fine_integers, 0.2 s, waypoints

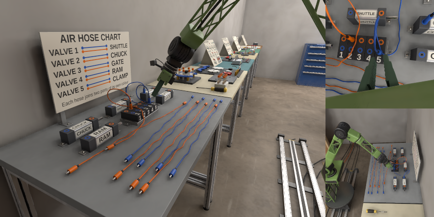R 897 -66 83, 47 16 -87, 32 -95 0, 19. Base. Camera 472 704 371, 41 -83 -37, -90 -44 1
89654,-6596,8331,-29153,-4835,-7827,1948,0,0,0

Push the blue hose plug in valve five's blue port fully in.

89914,-6454,8003,-29161,-4822,-7832,1948,2,-11,0
